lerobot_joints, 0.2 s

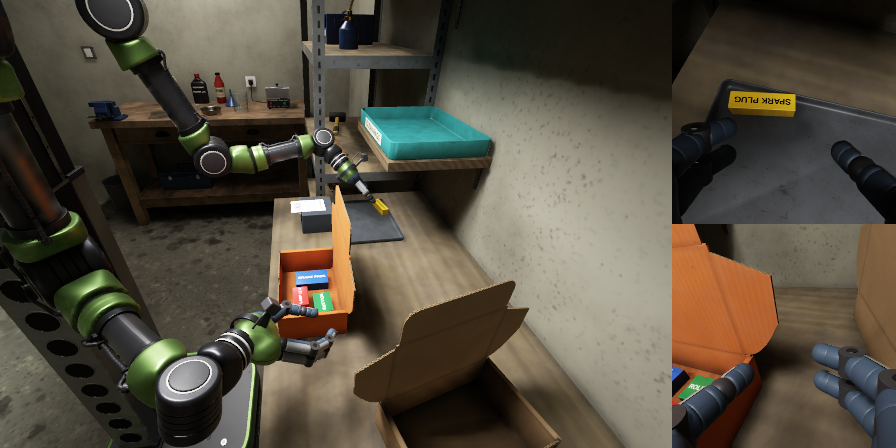R joints 43 -11 102 76 -107 12, 476 -285 141, 87 37 -34, 38 -92 -3, 44, tips 0 -31 145, 12 30 147, -12 30 147. L joints 15 15 82 47 -69 64, 695 296 98, 63 11 -77, 17 -99 0, 72, tips 0 45 145, 12 -44 146, -12 -44 147. Torso joints 736. Base. Camera 453 -649 599, 12 83 -55, 99 -13 1
{"right_j1.pos": 42.9, "right_j2.pos": -10.7, "right_j3.pos": 102.4, "right_j4.pos": 76.0, "right_j5.pos": -107.1, "right_j6.pos": 11.7, "right_grip.pos": 35, "right_thumb_x.pos": 0.0, "right_thumb_y.pos": -31.4, "right_thumb_z.pos": 145.4, "right_index_x.pos": 11.5, "right_index_y.pos": 29.7, "right_index_z.pos": 146.9, "right_middle_x.pos": -11.5, "right_middle_y.pos": 30.2, "right_middle_z.pos": 146.8, "left_j1.pos": 14.8, "left_j2.pos": 14.7, "left_j3.pos": 82.4, "left_j4.pos": 47.1, "left_j5.pos": -69.1, "left_j6.pos": 64.0, "left_grip.pos": 57, "left_thumb_x.pos": 0.0, "left_thumb_y.pos": 45.2, "left_thumb_z.pos": 145.2, "left_index_x.pos": 11.5, "left_index_y.pos": -43.6, "left_index_z.pos": 146.5, "left_middle_x.pos": -11.5, "left_middle_y.pos": -44.1, "left_middle_z.pos": 146.6, "t1.pos": 736.1, "forward.pos": 0.0, "left.pos": 0.0, "turn_left.pos": 0.0}

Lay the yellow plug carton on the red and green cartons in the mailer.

{"right_j1.pos": 43.0, "right_j2.pos": -10.8, "right_j3.pos": 102.5, "right_j4.pos": 76.0, "right_j5.pos": -107.2, "right_j6.pos": 11.7, "right_grip.pos": 35, "right_thumb_x.pos": 0.0, "right_thumb_y.pos": -31.7, "right_thumb_z.pos": 145.4, "right_index_x.pos": 11.5, "right_index_y.pos": 29.7, "right_index_z.pos": 146.9, "right_middle_x.pos": -11.5, "right_middle_y.pos": 29.9, "right_middle_z.pos": 147.3, "left_j1.pos": 16.0, "left_j2.pos": 24.3, "left_j3.pos": 65.8, "left_j4.pos": 48.9, "left_j5.pos": -63.7, "left_j6.pos": 58.4, "left_grip.pos": 57, "left_thumb_x.pos": 0.0, "left_thumb_y.pos": 45.6, "left_thumb_z.pos": 145.2, "left_index_x.pos": 11.5, "left_index_y.pos": -43.5, "left_index_z.pos": 146.5, "left_middle_x.pos": -11.5, "left_middle_y.pos": -44.4, "left_middle_z.pos": 146.5, "t1.pos": 736.1, "forward.pos": 0.0, "left.pos": 0.0, "turn_left.pos": 0.0}
